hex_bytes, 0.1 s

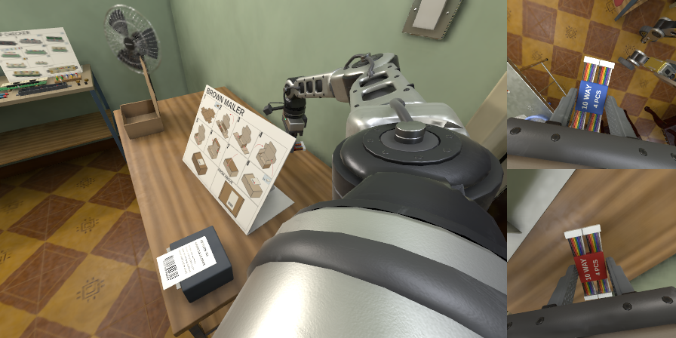R 129 464 645, 0 100 0, -10 0 100, 45. L -439 225 -154, 0 100 -1, 98 0 -21, 45. Base. Head -58 42. Camera 551, 0 67 74, 100 0 0

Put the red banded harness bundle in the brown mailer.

8148426CF8017FF7E4ADA800800800800800800ADF800800800800800
